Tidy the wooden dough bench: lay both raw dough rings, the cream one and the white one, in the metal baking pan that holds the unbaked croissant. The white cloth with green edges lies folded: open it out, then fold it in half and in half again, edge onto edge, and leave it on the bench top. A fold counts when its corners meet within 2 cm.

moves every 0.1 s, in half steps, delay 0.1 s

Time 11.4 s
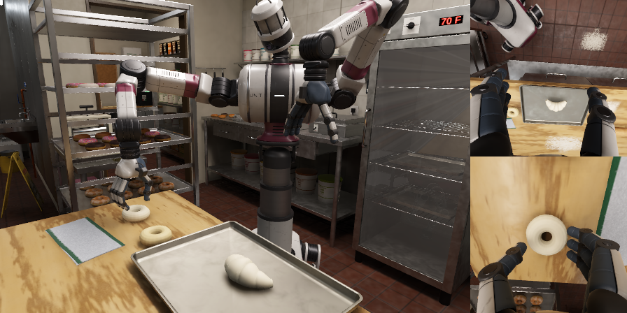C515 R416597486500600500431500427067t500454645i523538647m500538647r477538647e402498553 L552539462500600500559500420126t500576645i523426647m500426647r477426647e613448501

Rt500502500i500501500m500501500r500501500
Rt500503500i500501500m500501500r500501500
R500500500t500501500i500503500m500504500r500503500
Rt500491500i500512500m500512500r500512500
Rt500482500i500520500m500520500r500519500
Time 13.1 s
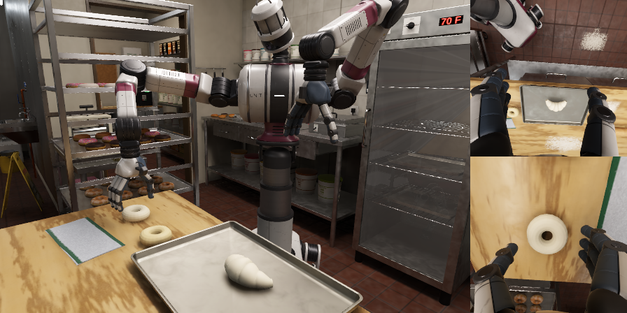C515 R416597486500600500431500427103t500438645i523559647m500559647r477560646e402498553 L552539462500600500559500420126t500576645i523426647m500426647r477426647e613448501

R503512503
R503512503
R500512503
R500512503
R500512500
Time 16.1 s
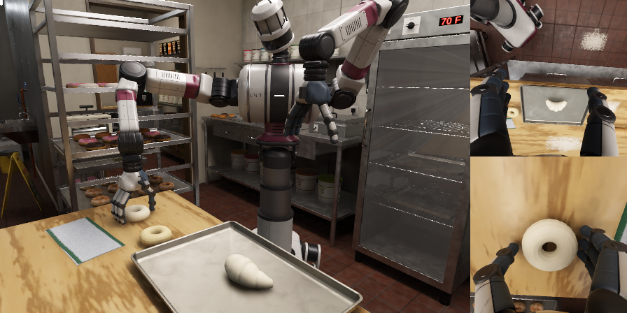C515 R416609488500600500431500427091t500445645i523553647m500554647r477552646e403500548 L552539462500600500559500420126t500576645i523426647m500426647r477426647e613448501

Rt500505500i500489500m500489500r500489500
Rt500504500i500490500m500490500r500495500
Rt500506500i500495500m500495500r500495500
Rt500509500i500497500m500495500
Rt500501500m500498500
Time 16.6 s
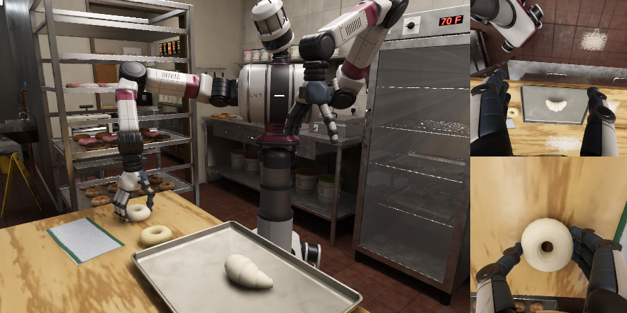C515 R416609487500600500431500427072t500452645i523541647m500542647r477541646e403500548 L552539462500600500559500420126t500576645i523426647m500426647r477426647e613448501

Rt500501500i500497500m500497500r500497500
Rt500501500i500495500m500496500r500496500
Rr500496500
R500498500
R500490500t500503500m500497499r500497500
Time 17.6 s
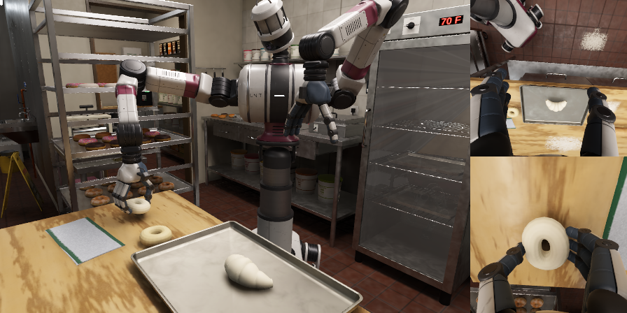C515 R416601487500600500431500427064t500455645i523535646m500537646r477535647e403498551 L552539462500600500559500420126t500576645i523426647m500426647r477426647e613448501

R500484500i500498500
hold
Rt500501500
hold
hold
R508500493m500499500
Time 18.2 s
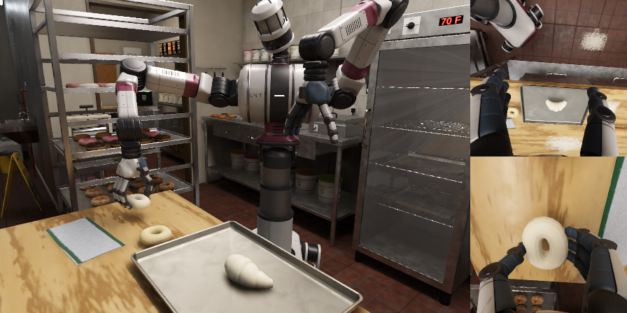C515 R416598487500600500431500427061t500456645i523534646m500535646r477534647e402497553 L552539462500600500559500420126t500576645i523426647m500426647r477426647e613448501

R521500484
R542498472e514490458
R558498460e521486445
R573498449e530482428
R580498443e539480420
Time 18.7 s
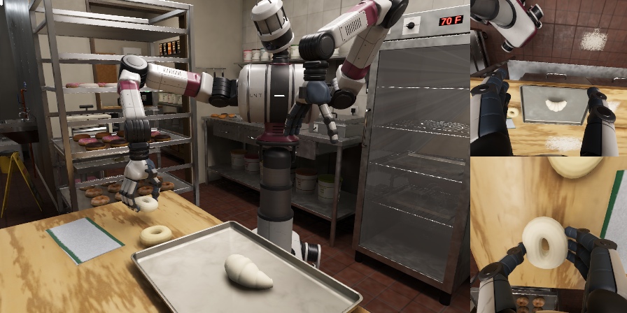C515 R428598479500600500431500427061t500456645i523534646m500535646r477534647e407494541 L552539462500600500559500420126t500576645i523426647m500426647r477426647e613448501

R586496440e545486418
R586496440e549488422
R586496440e552494425
R585496439e554498428
R585496439e558502430
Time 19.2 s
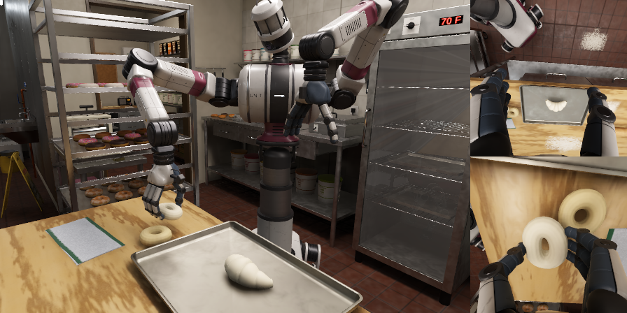C515 R449597465500600501431500427061t500456645i523534646m500535646r477534647e418491523 L552539462500600500559500420126t500576645i523426647m500426647r477426647e613448501

R585498442e561502436
R585498442e562508440
R585496442e565510443
R585496439e567514446
R582498442e568516451
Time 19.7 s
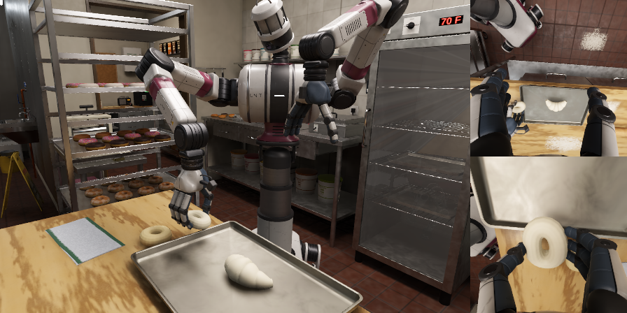C515 R473596447500600501431500427061t500456645i523533646m500535646r477534647e438494503 L552539462500600500559500420126t500576645i523426647m500426647r477426647e613448501

R573504449e564520457
R561512457e552524468
R542522472
R525532483
R509536492
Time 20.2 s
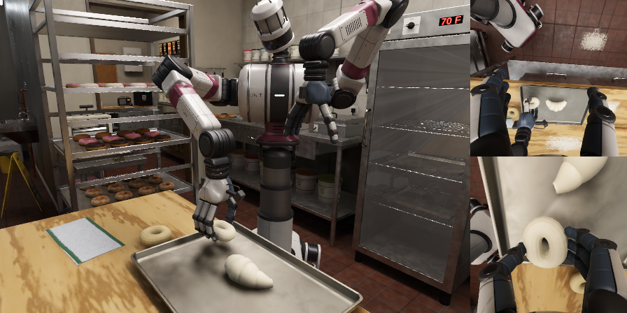C515 R487600438500600501431500427061t500456645i523533646m500535646r477534647e450499495 L552539462500600500559500420126t500576645i523426647m500426647r477426647e613448501

R503534497
R500526500
R500516500t500501500
R498508501t500497501i500505501m500505501r500505501
Rt500490501i500515501m500514501r500515501
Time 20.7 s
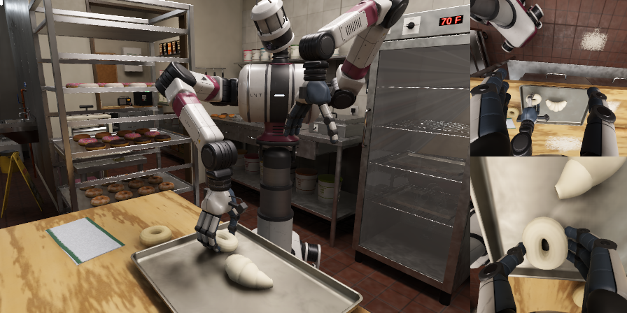C515 R488607437500600500431500427063t500456645i523534647m500536647r477535647e453504493 L552539462500600500559500420126t500576645i523426647m500426647r477426647e613448501

Rt500487500i500521500m500520500r500521500
Rt500488499i500518499m500516499r500517499
Rr500510499
hold
Rt500498500
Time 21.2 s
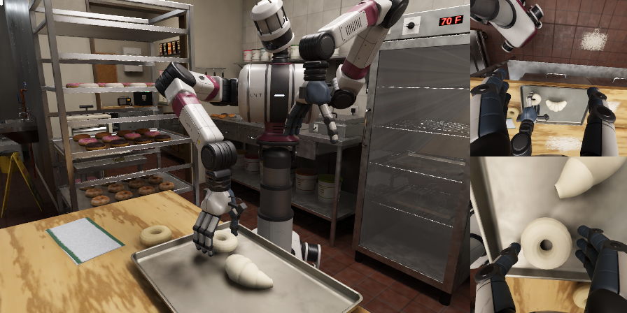C515 R488607437500600500431500427095t500443645i523555647m500555647r477555647e453504493 L552539462500600500559500420126t500576645i523426647m500426647r477426647e613448501

hold
hold
R500498500
R500490500
R497480500
R489466502
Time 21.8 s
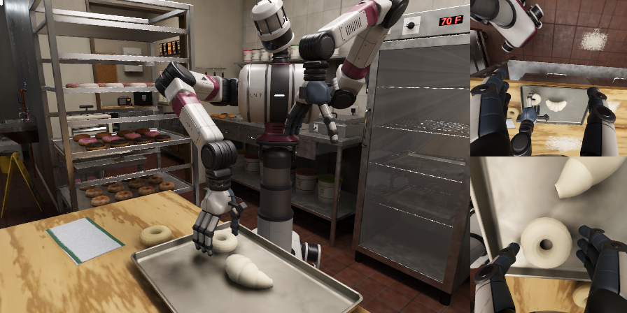C515 R488605437500600500431500427097t500441645i523556646m500556646r477556647e453502493 L552539462500600500559500420126t500576645i523426647m500426647r477426647e613448501

R476460505t500497500i500504500m500504500r500504500
R453464510500498500500t500496500i500505500m500505500r500505500e459480523
R430474514e444488530
R411486517500496500500
R400494516500496500500
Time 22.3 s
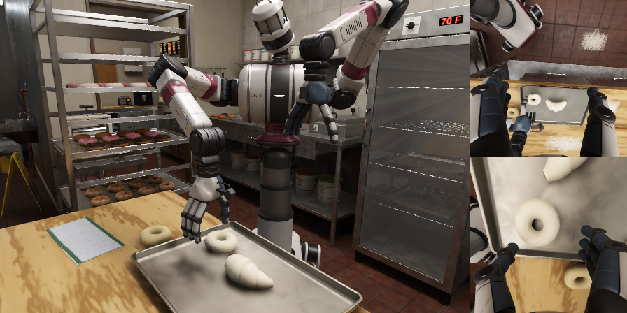C515 R478597439500600500432500427104t500438645i523560647m500560646r477560647e444498498 L552539462500600500559500420126t500576645i523426647m500426647r477426647e613448501

R395500520
R397498519500498500500e442506540
R405498519500496500500e448506541
R417500517e458508534
R440500510501498502500e473506524
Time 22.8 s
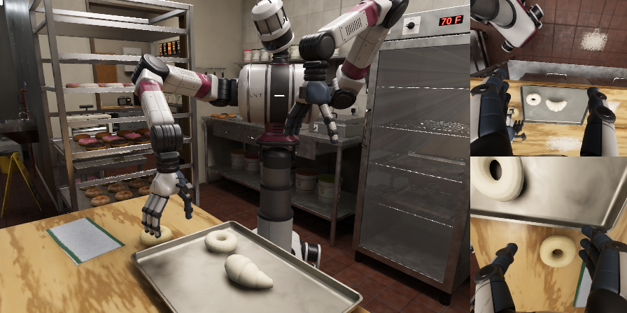C515 R452596444501600499435500424105t500437645i523561647m500561646r477560647e429497509 L552539462500600500559500420126t500576645i523426647m500426647r477426647e613448501

R463500506
R483500505
hold
hold
R502500499
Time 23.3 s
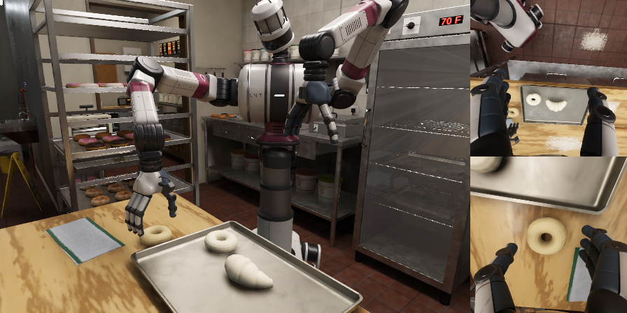C515 R442596446500600500435500424105t500437645i523561647m500561646r477560647e425498513 L552539462500600500559500420126t500576645i523426647m500426647r477426647e613448501

hold
hold
R500504503t500501500i500499500m500499500r500500499
R498508504
R498514507
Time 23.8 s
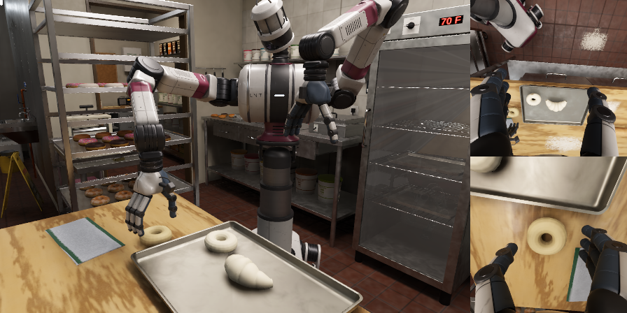C515 R442597446500600500435500424105t500438645i523560647m500560646r477560647e425498513 L552539462500600500559500420126t500576645i523426647m500426647r477426647e613448501

R498522510
R498530510
R498534507
R500536503
R501534502
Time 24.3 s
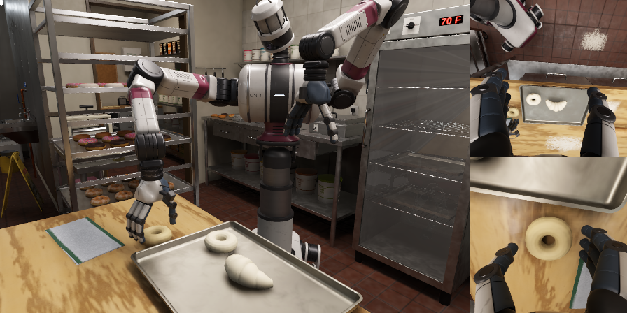C515 R442605448500600500435500424104t500438645i523560647m500560646r477560646e425502512 L552539462500600500559500420126t500576645i523426647m500426647r477426647e613448501

R500526500
R498516501
R500506500
R500502500
hold
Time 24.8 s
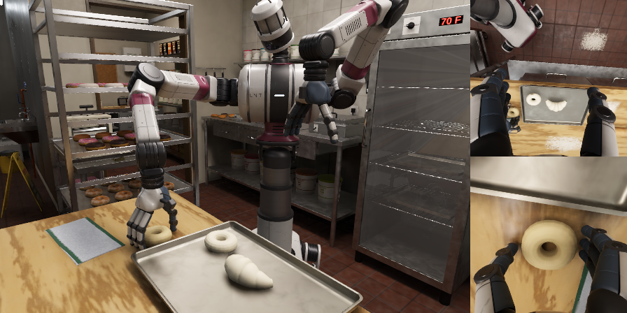C515 R442609448500600500435500424104t500438645i523560647m500560646r477560646e426504511 L552539462500600500559500420126t500576645i523426647m500426647r477426647e613448501

Rt500508500i500491500m500491500r500490500
Rt500512500i500488500m500487500r500487500
Ri500488500m500488500r500487500
Rt500508500i500488500m500488500r500487500
Rt500505500i500495500m500495500r500494500
Rt500505500i500495500m500495500r500494500
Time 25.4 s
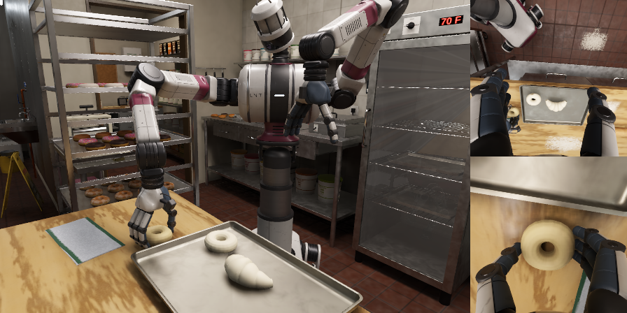C515 R442609448500600500435500424079t500449645i523545647m500546646r477544646e426504511 L552539462500600500559500420126t500576645i523426647m500426647r477426647e613448501

Rt500508500i500496500m500495500
Rt500499500i500498500m500498500r500498500
Rt500501500i500497500m500497500r500497500
Rt500501500i500497500m500496500r500496500
hold
Rt500503500i500497500r500497500
R500496500t500503500i500497500m500497500r500497500
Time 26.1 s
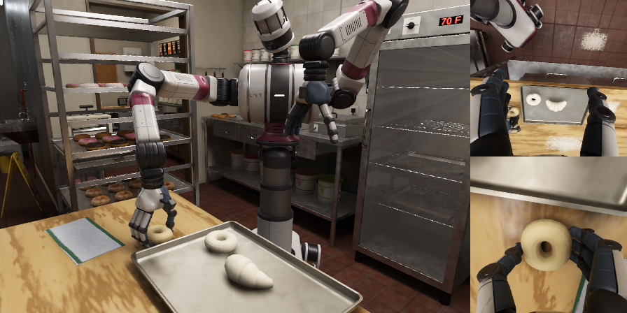C515 R442609448500600500435500424071t500452645i523540647m500541647r477539646e426504511 L552539462500600500559500420126t500576645i523426647m500426647r477426647e613448501

R500490500t500503500
R500482500t500503500m500497500
R500472500t500503500i500498500r500498500e492490509
R500464500t500503500i500498500m500497500r500498500
R500462500t500503500i500498500r500498500
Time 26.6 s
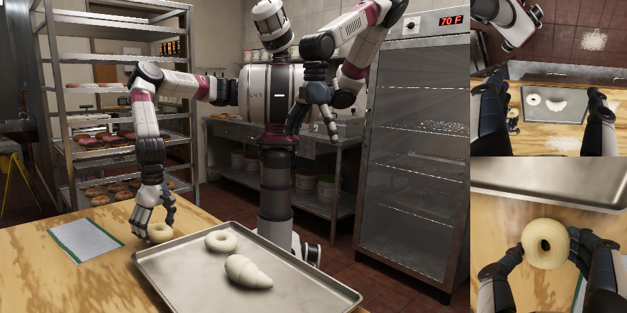C515 R442604448500600500435500424067t500454645i523538647m500538647r477536646e424501513 L552539462500600500559500420126t500576645i523426647m500426647r477426647e613448501

R502466499t500503500i500498500r500498500
R500478500t500503500i500498500m500498500r500498500
R500488500m500498500
R500494500t500502500
R500498500t500501500
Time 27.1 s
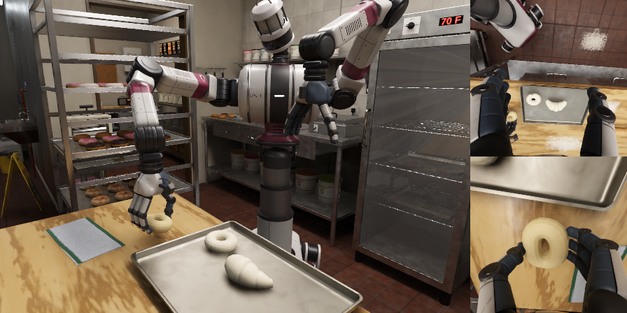C515 R442598448500600500435500424064t500456645i523536647m500537647r477535646e424498514 L552539462500600500559500420126t500576645i523426647m500426647r477426647e613448501

hold
hold
R506498489
R517498474500498500500
R533498455500496500500
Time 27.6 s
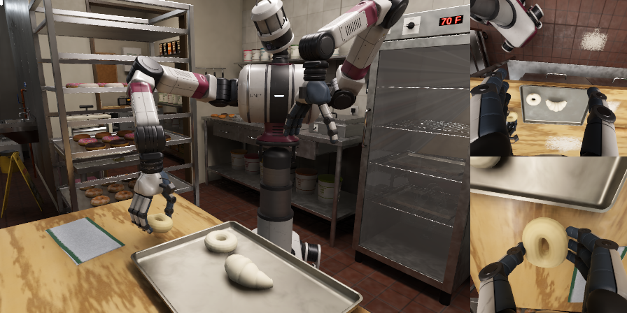C515 R443598447500600500435500424063t500455645i523536647m500537647r477534646e424498513 L552539462500600500559500420126t500576645i523426647m500426647r477426647e613448501

R545496436500496500500
R555494420500494500500e563530445
R560496413500494500500
R556500419498494501500
R551504428
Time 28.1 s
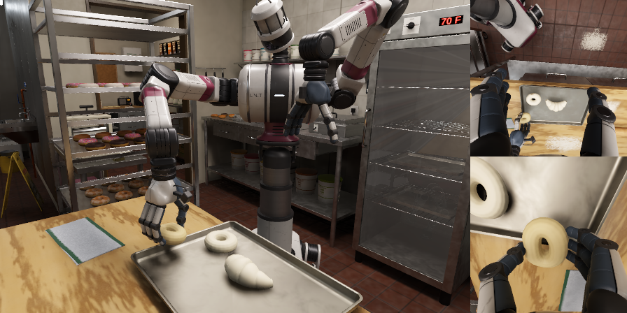C515 R457597426500600501440501420063t500455645i523536647m500537647r477534646e444507497 L552539462500600500559500420126t500576645i523426647m500426647r477426647e613448501

R539516447497496500500
R523530466
R508538485
R502538493
R499528498
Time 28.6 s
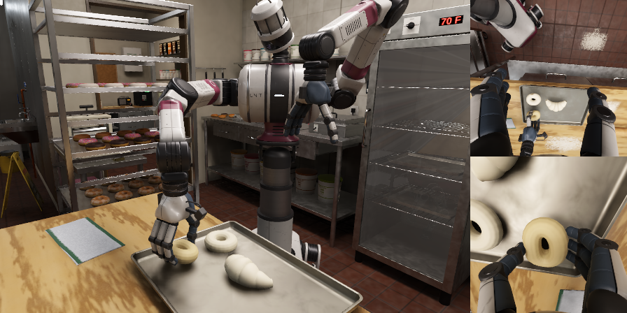C515 R463604418500600500441500419063t500456645i523536647m500537647r477534646e455517492 L552539462500600500559500420126t500576645i523426647m500426647r477426647e613448501

R500518500t500500499
R500508500t500497500i500505500m500504500r500505501
Rt500491500i500514500m500513500r500515501
Rt500488500i500519500m500519500r500521500
Rt500488500i500516500r500517499
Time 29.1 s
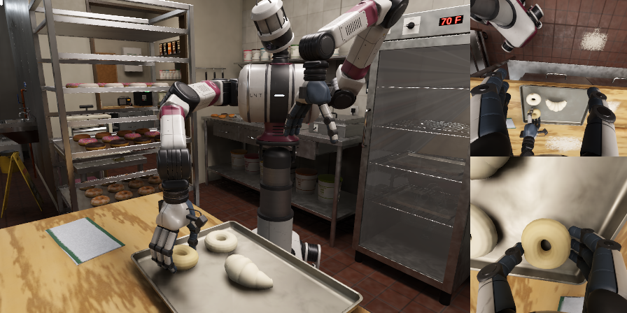C515 R463607418500600500441500419076t500451645i523544647m500544647r477543648e456519491 L552539462500600500559500420126t500576645i523426647m500426647r477426647e613448501

Rt500493500
hold
hold
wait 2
R500498500
R500488500
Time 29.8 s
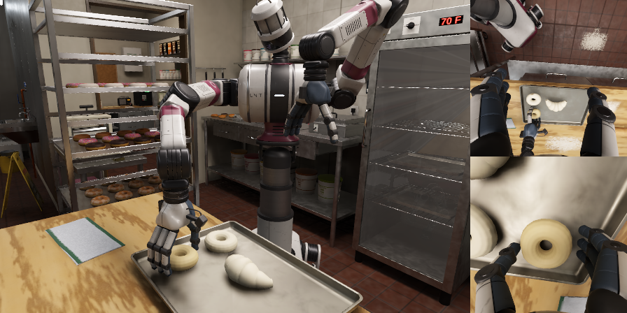C515 R463607418500600500441500419096t500442645i523556647m500556647r477556646e456519491 L552539462500600500559500420126t500576645i523426647m500426647r477426647e613448501

R498476501
R490456506500502500500
R479442516500506500500e461454516
R461432529500512500500e440444529
R445430540502516499500
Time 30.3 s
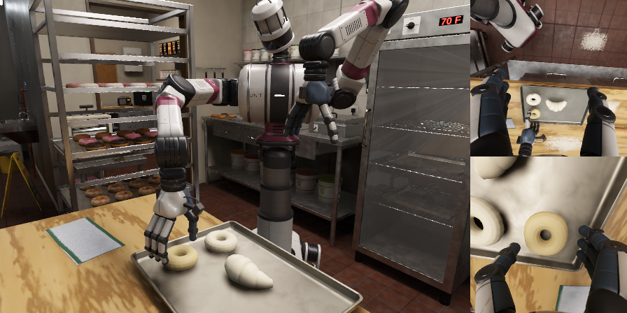C515 R461598419500600499439499420096t500442645i523556647m500556647r477556646e451511493 L552539462500600500559500420126t500576645i523426647m500426647r477426647e613448501

R432432549502518499500
R426434555503520500500
R423436557503522500500
R424436556502522499500
R424436556500520500500e440462566
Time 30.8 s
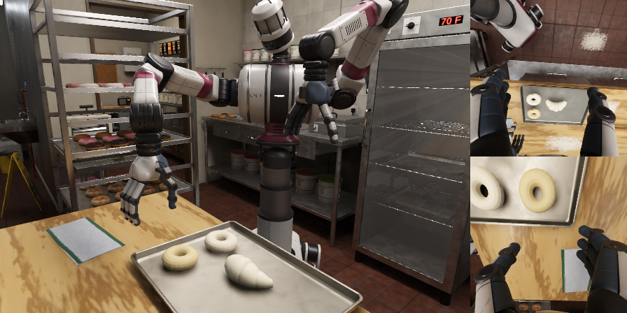C515 R441579434500600500425500433096t500442645i523556647m500556647r477556646e430492510 L552539462500600500559500420126t500576645i523426647m500426647r477426647e613448501

R423436557501520502500
R421436556503522500500
R423436554503522500500
R424436556502520499500
R424436556500520500500e463486564
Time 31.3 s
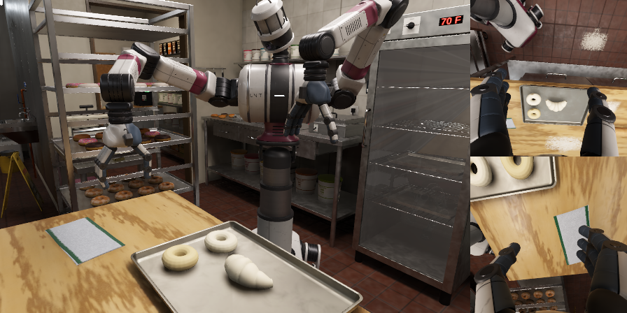C515 R423563447500600500415500447096t500442645i523556647m500556647r477556646e419486524 L552539462500600500559500420126t500576645i523426647m500426647r477426647e613448501

R424436556501522502500e469490562
R423436554501522502500e475490556
R430440551503520500500e481492548
R438448544503516500500
R454462532501512502500
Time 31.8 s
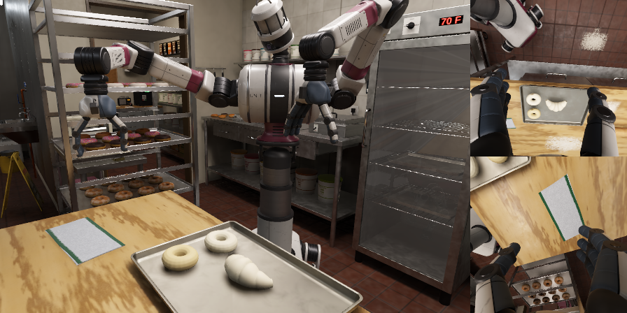C515 R403546462501600499406500465096t500442645i523556647m500556647r477556646e411483541 L552539462500600500559500420126t500576645i523426647m500426647r477426647e613448501

R470476521501508502500
R487488509
R496496501
hold
R500500500
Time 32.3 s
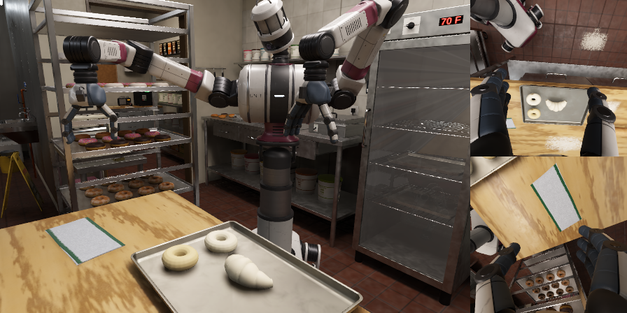C515 R396540467500600500404500471096t500442645i523556647m500556647r477556646e410482545 L552539462500600500559500420126t500576645i523426647m500426647r477426647e613448501

hold
R500502500 L500502500
R500510500e507496499 L500510500e503512497
R500522500e513496497 L500522500e503526495
R502534499e514504495 L502534499e505538493
R500542497e516512494 L500544497e505544493
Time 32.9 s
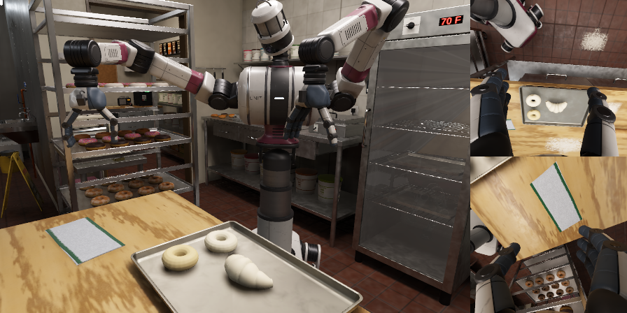C515 R396544467500600500404500471096t500442645i523556647m500556647r477556646e411481545 L552542462500600500559500420126t500576645i523426647m500426647r477426647e614451501

R499552498e515518492 L499552498e504550489
R499556498e513522491 L499554498e504550489
R500554500e511526491 L500552500e504548489
R502550499502502499500e509526492 L500550500503500500500e504548489
R500544500e508528491 L500544500e504544489
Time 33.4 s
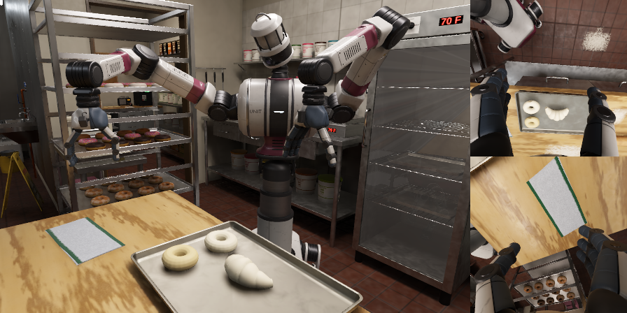C515 R396558467500600500404500471096t500442645i523556647m500556647r477556646e415486543 L552556462500600500559500420126t500576645i523426647m500426647r477426647e615463498

R499544498e506526492 L500544497e504544489
R499546498e506526492 L500544497e505544488
R499546498e506526492 L500546500e505544485
R502542499501500502500e506526492 L500544500e505542485
R502542499e506526492 L500542500e505540485
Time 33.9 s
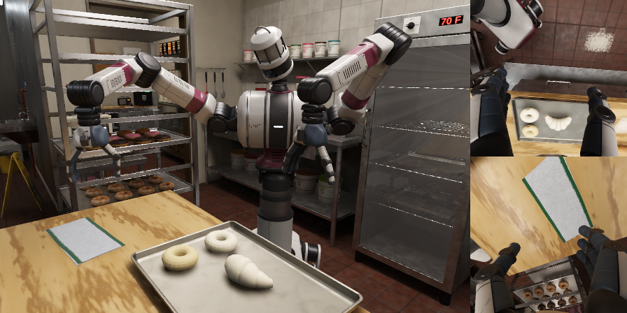C515 R396571466500600501404500471096t500442645i523556647m500556647r477556646e417495540 L552569461500600501559501420126t500576645i523426647m500426647r477426647e616477494

R500542500e505524490 L500542500502500499500e504540483
R499544498502500499500e506522489 L499542498e504540483
R500548497e505528482 L500540500e505538485
R499568493507500499500e501542467 L502544499e508540482
R498582489511500498500e496552456 L500542500e508540482
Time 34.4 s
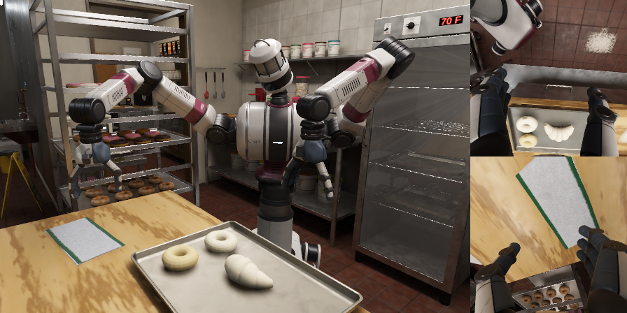C515 R396585466501600504404502471096t500442645i523556647m500556647r477556646e418503536 L552581461500600502559501420126t500576645i523426647m500426647r477426647e617488489

R497592484514500498500e494560447 L499540498e508538482
R498590486514500498500e494560447 L498536501e510536484
R499578490511500498500e494554457 L500528503498500501500e512534487
R499556493507500499500e495542473 L501518504e513530494
R500530497e497524487 L501506504497500500500e510516499
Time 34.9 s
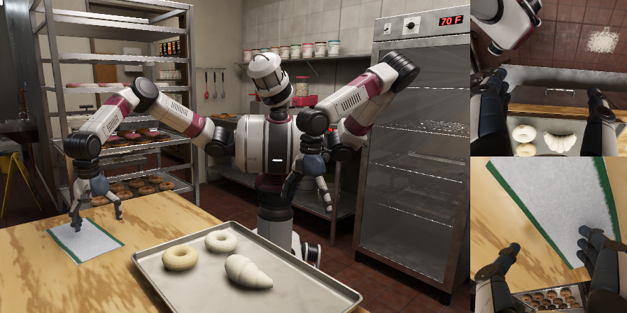C515 R395606463502599515404506472096t500442645i523556647m500556647r477556646e416517524 L552589462500600501560501420126t500576645i523426647m500426647r477426647e620497486

R500508500e499508496 L500498503e504502502
Re499500498
hold
R500508497
hold
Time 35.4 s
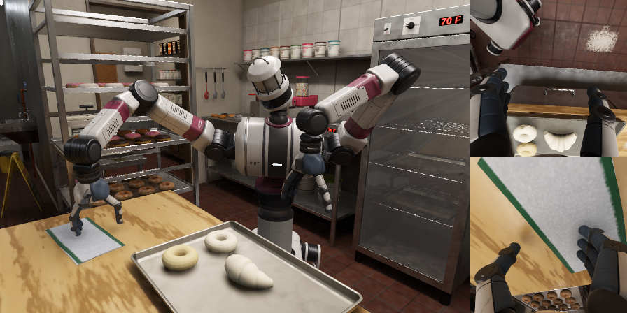C515 R395607462502599515404506472096t500442645i523556647m500556647r477556646e416518524 L552589462500600500559500420126t500576645i523426647m500426647r477426647e620498486

R500498500t500506500i500496500m500496500r500494500
R500494503497500500500t500513500i500489500m500489500r500488500e525476486 L501500502
R497490503494502500500m500489500r500487500e557448471
R489476502489506502500i500489500m500489500r500488500e595428451
R474462501484510503500i500489500m500489500r500488500e591438458
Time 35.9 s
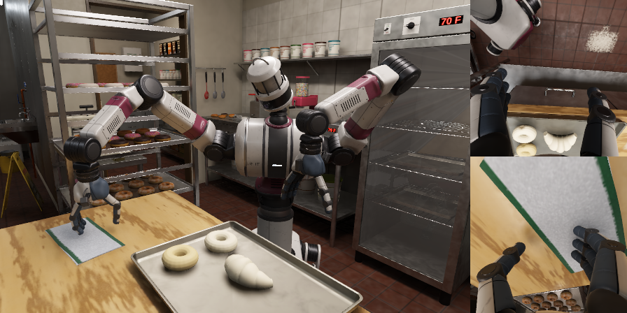C515 R395604463502599510404505473074t500453645i523546647m500545647r477543646e427508518 L552589462500600500559500420126t500576645i523426647m500426647r477426647e621498486

R454462503483514505500t500504500i500489500m500488500r500488500e547470480
R437474504489516502500t500506500i500489500m500489500r500495500e507498496
R423488506494518500500t500508500i500495500m500495500r500495500e484520490
R416494504497520500500t500511500i500495500m500496500r500497500
R419496505499518498500t500503499i500497499m500497499
